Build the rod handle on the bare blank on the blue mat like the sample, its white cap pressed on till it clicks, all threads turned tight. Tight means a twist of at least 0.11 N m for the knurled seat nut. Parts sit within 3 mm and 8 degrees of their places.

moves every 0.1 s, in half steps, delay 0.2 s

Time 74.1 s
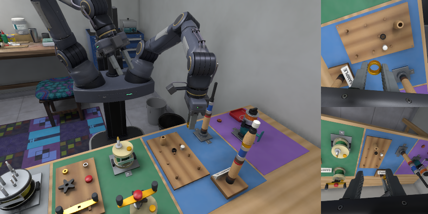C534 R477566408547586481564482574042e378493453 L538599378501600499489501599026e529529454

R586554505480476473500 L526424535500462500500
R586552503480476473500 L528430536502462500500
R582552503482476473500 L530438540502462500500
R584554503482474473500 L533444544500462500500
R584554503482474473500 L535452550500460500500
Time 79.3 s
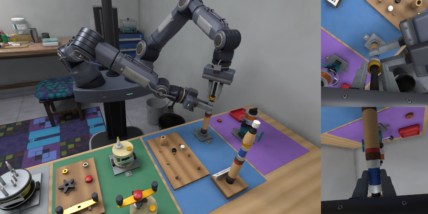C534 R565602411594534499501500600021e439543411 L564590411500600500414500551026e534511481

L496502502500610500500
L496502502500608500500
L496502502500608498500e527520510
L496502502500608500500
L498502502500608500500
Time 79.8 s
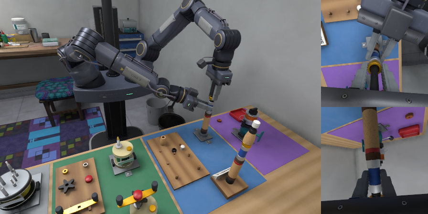C534 R565602411594534499501500600021e439543412 L564590411500600500485500599026e538513483

L498502500500608500500
L498502500502608500500
L498502500500610500500
L498502500500608500500e527522510
L498502502500608500500
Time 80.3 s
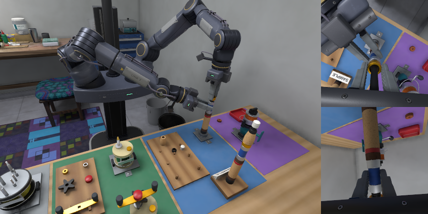C534 R565602411594534499501500600021e439543411 L564590411500600500573500568026e542517485

L498502500500608500500
L496502500500610500500
L496502500500608500500e525524509
L496502500500608500500
L496502500500606500500
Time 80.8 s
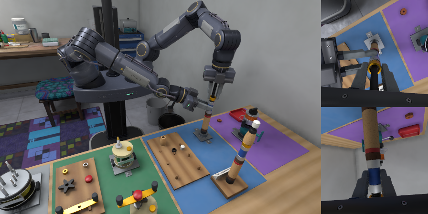C534 R565602411594534499501500600021e439543411 L564591411500600500598500478026e546520487

L496502500500608500500
L496502500500610500500e523528509
L496502500500610500500
L496502502500610500500
L496502502500608500500
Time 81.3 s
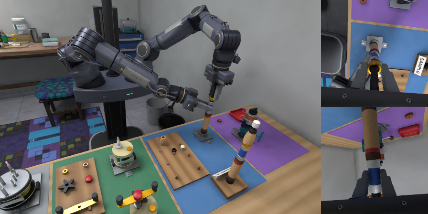C534 R565602411594534499501500600021e439543411 L564591411500600500537500407026e550524488

L496502502500608500500e522528507
L496502500500608500500
L496502500500600500510
L496502502500566500500
L496502502500526500500
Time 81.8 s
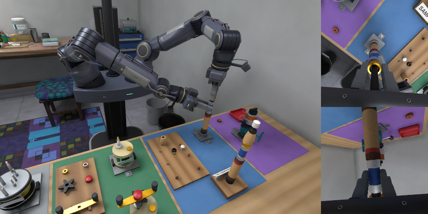C534 R565602411594534499501500600021e439543411 L564591411500600500444500417026e554529488

hold
hold
hold
hold
hold
L498500500500454498500
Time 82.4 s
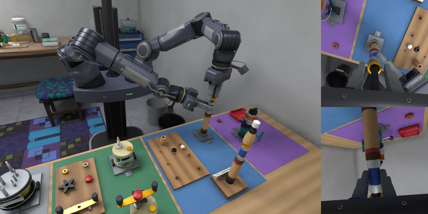C534 R565602411594534499501500600021e439543411 L564591411500600500422500437036e555530489

L498500500500408500500e498496502
L496500500500388500500
L496500502500384500500
L496500500500384500500
L498500500500384500500e494492500
